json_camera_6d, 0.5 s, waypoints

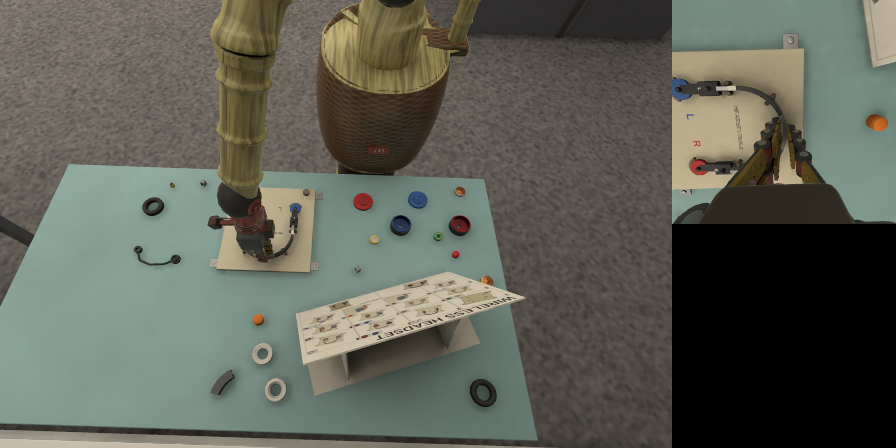R -190 79 909, -2 47 88, -1 88 -47, 9. Base. Camera 887, 2 -47 -88
{"arm": {"position": [-0.190, 0.079, 0.909], "rotation": [1.000, 0.020, 0.011, -0.013, 0.880, -0.475], "gripper": 0.009}, "base": [0.000, 0.000, 0.000]}

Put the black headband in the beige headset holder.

{"arm": {"position": [-0.190, 0.082, 0.915], "rotation": [1.000, 0.022, 0.011, -0.014, 0.880, -0.475], "gripper": 0.000}, "base": [0.001, 0.000, 0.000]}
